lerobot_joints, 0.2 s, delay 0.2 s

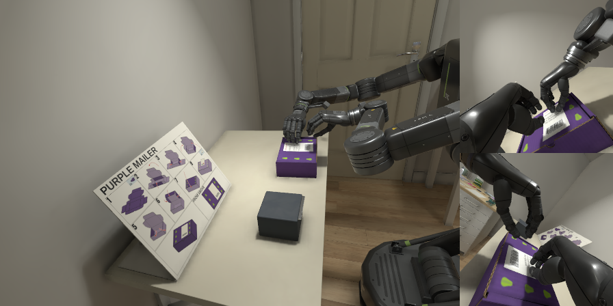R joints 61 32 -59 72 123 -55 -71, 550 -44 905, 6 54 -84, 11 84 54, 2, tips 15 39 124, 21 56 125, 4 55 126, -12 56 122, -28 58 110. L joints 72 14 -94 116 -10 -106 92, 483 -23 949, 65 4 -76, -76 -4 -65, 11, tips 15 -33 124, 21 -59 125, 4 -59 126, -12 -61 121, -28 -62 109. Torso joints 274. Base. Camera 409 942 1382, 37 -81 -45, -93 -34 -14
{"right_j1.pos": 60.9, "right_j2.pos": 31.7, "right_j3.pos": -58.5, "right_j4.pos": 71.7, "right_j5.pos": 123.0, "right_j6.pos": -55.4, "right_j7.pos": -70.8, "right_grip.pos": 2, "right_thumb_x.pos": 15.0, "right_thumb_y.pos": 38.8, "right_thumb_z.pos": 124.3, "right_index_x.pos": 21.1, "right_index_y.pos": 55.7, "right_index_z.pos": 125.4, "right_middle_x.pos": 4.5, "right_middle_y.pos": 55.5, "right_middle_z.pos": 125.6, "right_ring_x.pos": -12.3, "right_ring_y.pos": 56.2, "right_ring_z.pos": 121.6, "right_little_x.pos": -27.6, "right_little_y.pos": 58.0, "right_little_z.pos": 109.6, "left_j1.pos": 71.7, "left_j2.pos": 13.7, "left_j3.pos": -94.2, "left_j4.pos": 115.9, "left_j5.pos": -10.2, "left_j6.pos": -105.6, "left_j7.pos": 92.3, "left_grip.pos": 11, "left_thumb_x.pos": 15.3, "left_thumb_y.pos": -33.1, "left_thumb_z.pos": 124.2, "left_index_x.pos": 21.2, "left_index_y.pos": -59.5, "left_index_z.pos": 125.4, "left_middle_x.pos": 4.1, "left_middle_y.pos": -58.5, "left_middle_z.pos": 125.7, "left_ring_x.pos": -12.2, "left_ring_y.pos": -60.6, "left_ring_z.pos": 121.3, "left_little_x.pos": -27.7, "left_little_y.pos": -61.9, "left_little_z.pos": 109.2, "t1.pos": 274.0, "forward.pos": 0.0, "left.pos": 0.0, "turn_left.pos": 0.0}

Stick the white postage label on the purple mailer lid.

{"right_j1.pos": 60.4, "right_j2.pos": 31.6, "right_j3.pos": -58.7, "right_j4.pos": 71.1, "right_j5.pos": 122.8, "right_j6.pos": -55.5, "right_j7.pos": -71.5, "right_grip.pos": 22, "right_thumb_x.pos": 12.1, "right_thumb_y.pos": 19.8, "right_thumb_z.pos": 126.4, "right_index_x.pos": 21.3, "right_index_y.pos": 55.3, "right_index_z.pos": 125.6, "right_middle_x.pos": 4.4, "right_middle_y.pos": 55.4, "right_middle_z.pos": 125.6, "right_ring_x.pos": -12.3, "right_ring_y.pos": 56.2, "right_ring_z.pos": 121.6, "right_little_x.pos": -27.7, "right_little_y.pos": 57.9, "right_little_z.pos": 109.6, "left_j1.pos": 74.1, "left_j2.pos": 16.6, "left_j3.pos": -87.6, "left_j4.pos": 102.4, "left_j5.pos": 2.5, "left_j6.pos": -89.2, "left_j7.pos": 88.6, "left_grip.pos": 3, "left_thumb_x.pos": 15.4, "left_thumb_y.pos": -39.3, "left_thumb_z.pos": 123.3, "left_index_x.pos": 21.2, "left_index_y.pos": -54.8, "left_index_z.pos": 124.5, "left_middle_x.pos": 4.1, "left_middle_y.pos": -54.5, "left_middle_z.pos": 125.0, "left_ring_x.pos": -12.2, "left_ring_y.pos": -56.6, "left_ring_z.pos": 121.3, "left_little_x.pos": -27.7, "left_little_y.pos": -58.1, "left_little_z.pos": 109.3, "t1.pos": 274.2, "forward.pos": 0.0, "left.pos": 0.0, "turn_left.pos": 0.0}
